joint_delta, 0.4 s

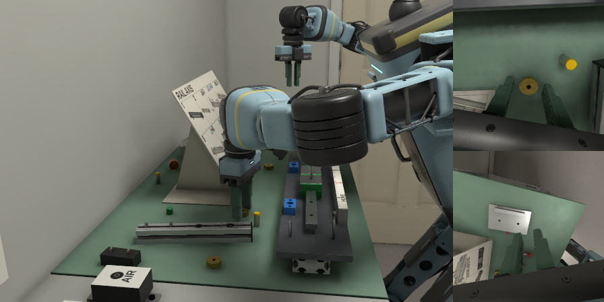R joints 145 79 -98 124 -74 104 109, 369 -379 1065, 0 1 -100, -89 -45 0, 16. L joints 109 51 -93 113 -97 84 -132, 457 232 879, 0 0 -100, 26 96 0, 42. Torso joints 419. Base. Camera 325 1100 1268, 18 -94 -28, -98 -17 -3

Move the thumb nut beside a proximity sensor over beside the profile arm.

R502500501499501502500500 L505500494502501497502460 T499 B500500500
